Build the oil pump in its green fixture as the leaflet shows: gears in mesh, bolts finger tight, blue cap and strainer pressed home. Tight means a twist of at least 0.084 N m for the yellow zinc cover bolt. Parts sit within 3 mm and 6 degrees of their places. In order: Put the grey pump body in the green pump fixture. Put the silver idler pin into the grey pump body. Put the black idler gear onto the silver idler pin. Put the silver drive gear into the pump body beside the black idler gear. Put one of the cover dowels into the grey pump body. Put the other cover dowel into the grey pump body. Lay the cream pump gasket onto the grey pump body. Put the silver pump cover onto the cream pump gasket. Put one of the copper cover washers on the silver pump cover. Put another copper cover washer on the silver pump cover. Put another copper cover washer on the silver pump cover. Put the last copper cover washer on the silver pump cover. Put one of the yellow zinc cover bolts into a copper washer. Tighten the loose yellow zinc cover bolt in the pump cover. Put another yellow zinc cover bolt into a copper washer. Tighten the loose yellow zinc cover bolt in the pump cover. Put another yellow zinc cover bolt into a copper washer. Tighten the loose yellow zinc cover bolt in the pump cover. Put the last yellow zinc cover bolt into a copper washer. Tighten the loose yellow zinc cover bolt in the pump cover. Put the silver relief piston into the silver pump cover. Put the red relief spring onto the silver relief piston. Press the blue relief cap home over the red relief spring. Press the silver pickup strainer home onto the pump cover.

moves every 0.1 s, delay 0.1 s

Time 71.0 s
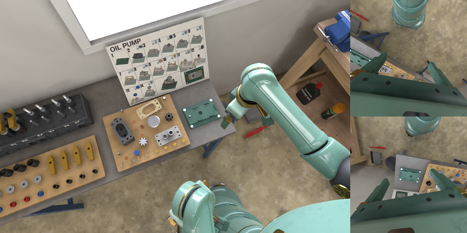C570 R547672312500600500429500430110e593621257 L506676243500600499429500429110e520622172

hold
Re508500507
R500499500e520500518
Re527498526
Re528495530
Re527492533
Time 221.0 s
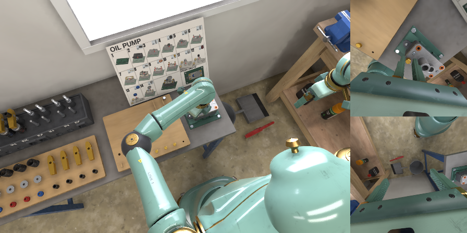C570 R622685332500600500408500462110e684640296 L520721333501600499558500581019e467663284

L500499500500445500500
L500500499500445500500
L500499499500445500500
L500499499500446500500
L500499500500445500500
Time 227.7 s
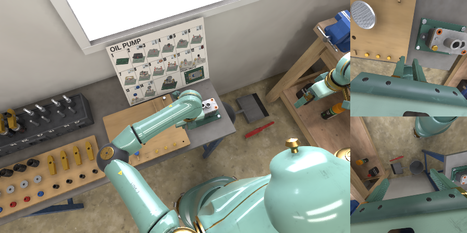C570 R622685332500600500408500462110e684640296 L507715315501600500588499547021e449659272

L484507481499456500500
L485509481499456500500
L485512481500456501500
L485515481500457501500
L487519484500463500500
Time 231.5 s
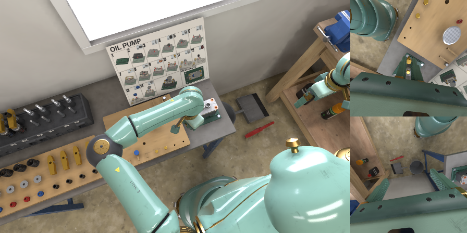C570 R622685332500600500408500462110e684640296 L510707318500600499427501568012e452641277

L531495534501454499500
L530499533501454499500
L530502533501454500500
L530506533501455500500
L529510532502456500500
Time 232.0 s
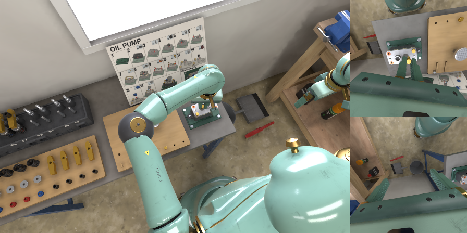C570 R622685332500600500408500462110e684640296 L526705336501600499401501489012e474635289

L525517528502462500500
L519520522501470500500
L511518512501482500500
L504514505501493500500
L500508501
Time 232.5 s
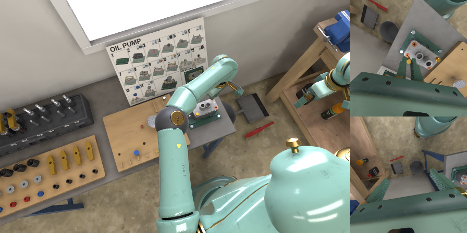C570 R622685332500600500408500462110e684640296 L538713350500600499426500433012e495640294

hold
hold
hold
L500501499
L500502500
L500503500
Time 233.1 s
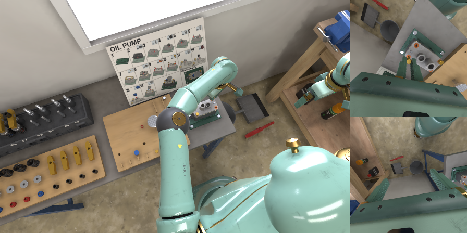C570 R622685332500600500408500462110e684640296 L538716350501600500427500432012e495642294

L500504500
L500504500
L500505500
L500507500
L500500500
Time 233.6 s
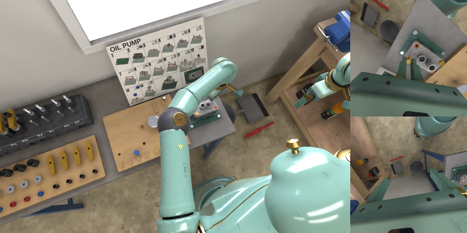C570 R622685332500600500408500462110e684640296 L538717350501600500427500432012e496643294

hold
hold
hold
hold
hold
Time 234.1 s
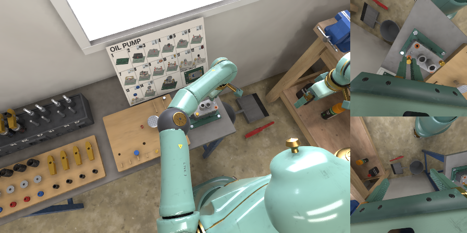C570 R622685332500600500408500462110e684640296 L538717350501600500427500432012e496643294

L500498499
L500496499
L500495500
L500496500
hold
L500499499
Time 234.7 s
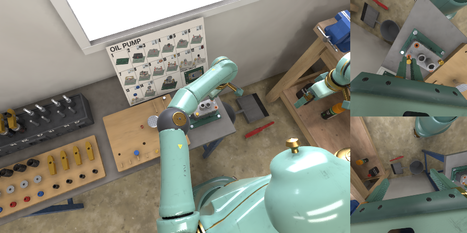C570 R622685332500600500408500462110e684640296 L538715350501600500427500432012e495642294

hold
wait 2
L500501499
L500503499
L499504500
L500504500501500500500
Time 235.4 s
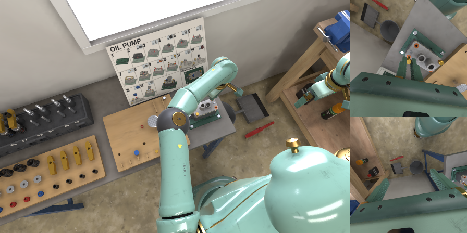C570 R622685332500600500408500462110e684640296 L538716350501600500427500432012e495642294

L500504500
L500505499
L500505499
L500505499
L500505499
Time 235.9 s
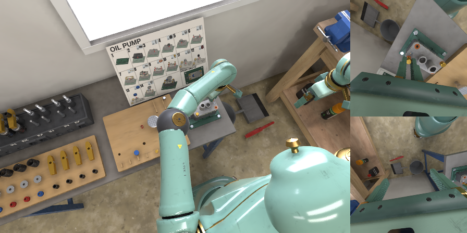C570 R622685332500600500408500462110e684640296 L538719350501600501427501432012e495644294

L500504499
L500502499
hold
hold
L500500500499522500500
L500500500499545500500
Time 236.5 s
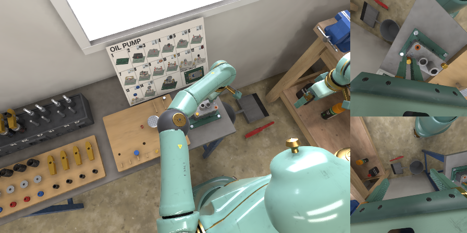C570 R622685332500600500408500462110e684640296 L538720350501600501427501432012e495645294

L500500500500553500500
L500500500500554500500e498507499
L500500500500554500500
L500500500500553500500
L499500500500554500500
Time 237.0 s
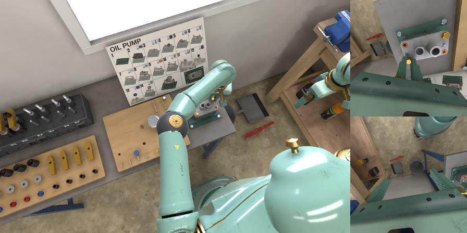C570 R622685332500600500408500462110e684640296 L538720350501600500404501528012e494651294

L499500500500554500500
L499500500500553500500
L500500500500554500500e501505499
L500500500500553500500
L500500500500553500500
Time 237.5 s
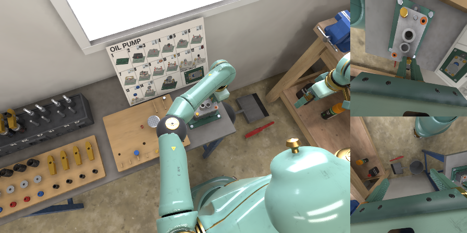C570 R622685332500600500408500462110e684640296 L538720350501600499463501593012e494655294

L500500501500553500500
L500500501500554500500
L500500500501554500500
L500500500500553500500
L500500500500554500500e501503500
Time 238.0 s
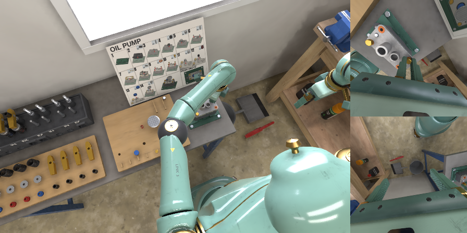C570 R622685332500600500408500462110e684640296 L538721350500600499559500581012e495659293

L500500500500554499500
L500500500500554499500
L500500500500554500500
L500500500500553500500
L501500500500554499500
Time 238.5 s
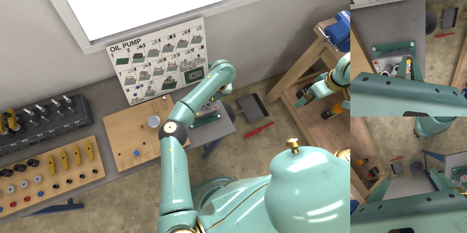C570 R622685332500600500408500462110e684640296 L538721350500600499599500483012e495662292

L501500500500554500500
L501500500500550500500e500502499
L501500500500532499500
hold
hold
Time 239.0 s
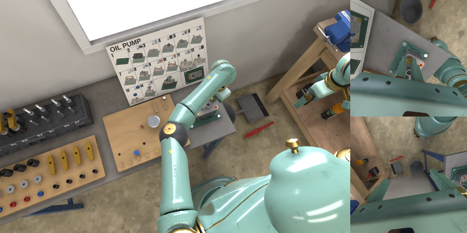C570 R622685332500600500408500462110e684640296 L538721350500600499559500419012e495664292

hold
L501500500500492500514
L501500500500482500507
L501499500501466500500
L500499499501452500500
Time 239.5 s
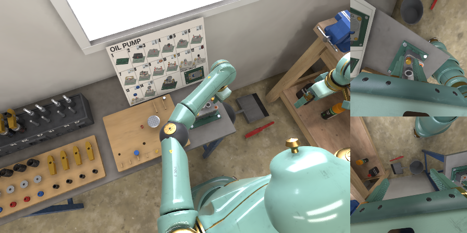C570 R622685332500600500408500462110e684640296 L538721350500600499567499426019e496664292

L499499499500446500500
L500499500500446499500
L500499500500445500500e499492502
L500499500500445500500
L500499499500444500500
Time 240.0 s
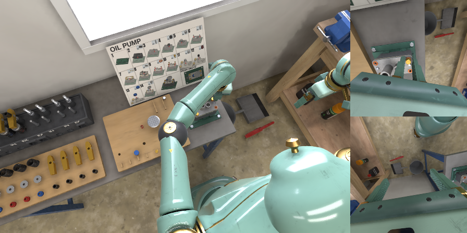C570 R622685332500600500408500462110e684640296 L538721350500600499597500523019e495660293

L500499499500445500500
L500499500500445500500
L500499500500445500500e500491501
L500499499500445500500
L499499499500445500500
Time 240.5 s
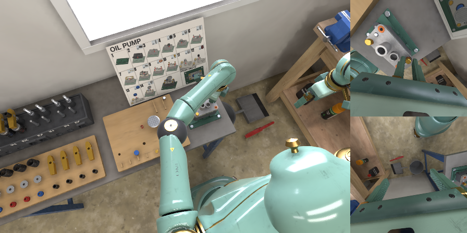C570 R622685332500600500408500462110e684640296 L538720350501600499540500592019e494658293

L499499500500445500500
L500499500500445500500
L501499499500445500500e500490501
L500499499500445500500
L500499499500445499500
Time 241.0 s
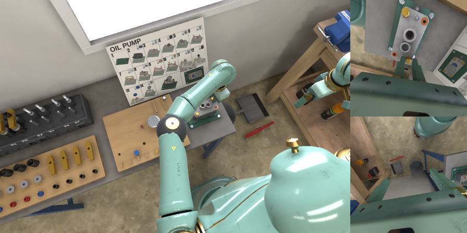C570 R622685332500600500408500462110e684640296 L538720350501600500442500582019e494653294

L500499500500445499500
L499499500500446500500e502489501
L500499499500445500500
L500500499500445500500
L500500499500445500500
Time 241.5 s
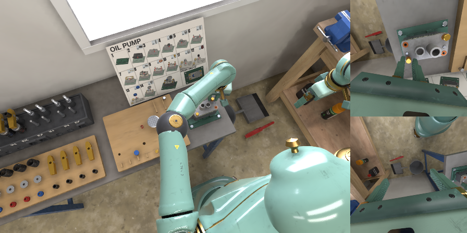C570 R622685332500600500408500462110e684640296 L538720350501600500402501482019e495648294

L500499499500445500500
L500499499500447499500e504488501
L500499500500460500500
L500499500500475500488
L500500499500491500500
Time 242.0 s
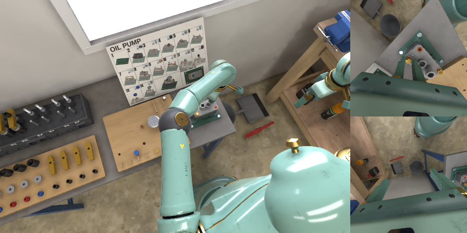C570 R622685332500600500408500462110e684640296 L538720350500600500448500415019e497643295

L500500500500505500500
L500500500500517500500
L500500500500528500500
L500500500500541500500
L500500500500550500500
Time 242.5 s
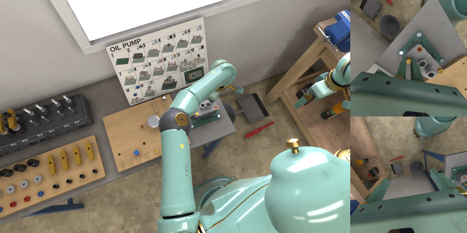C570 R622685332500600500408500462110e684640296 L538720350500600500430500428012e496646294

L500500500500554500500
L500500500500554499500e496507499
L500500500500555499500
L500500500500555500500
L500500500500555500500
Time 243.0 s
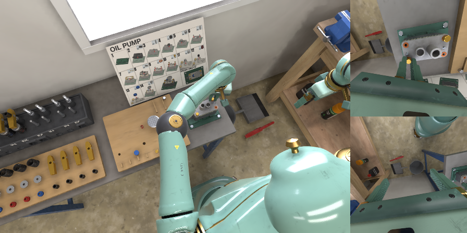C570 R622685332500600500408500462110e684640296 L538720350501600500401501511012e494649294

L500500500500554500500
L500500500500554500500
L500500500500554500500
L500500500500555500500e501505499
L500500500500555500500
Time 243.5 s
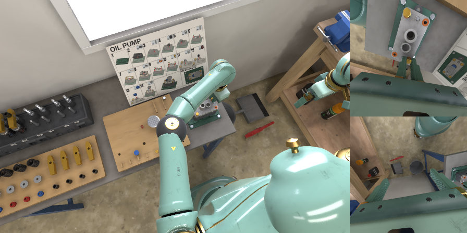C570 R622685332500600500408500462110e684640296 L538720350501600499458501591012e494655294

L501500500500555500500
L501500500500555500500
L501500500500555500500
L501500500500555500500
L501500500500555499500e499504499
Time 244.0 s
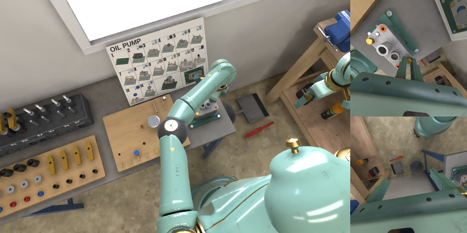C570 R622685332500600500408500462110e684640296 L538720350500600499556501583012e495659293

L501500500500555499500
L501500500500555500500
L501500499500555500500
L500500499500555499500
L500500499500555499500
